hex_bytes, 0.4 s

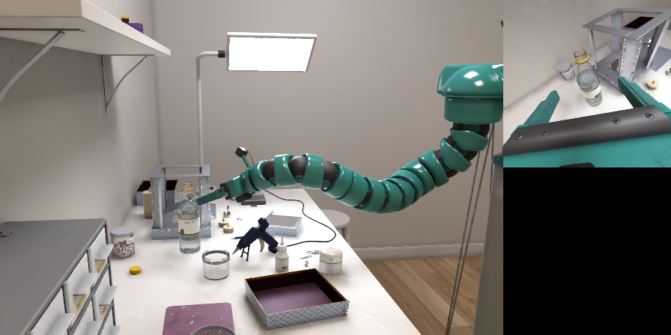R -114 341 1136, -81 42 40, 44 0 90, 110. Camera 528, 0 22 97, 100 0 0

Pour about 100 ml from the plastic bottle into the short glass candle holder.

6A18068A1800800800000
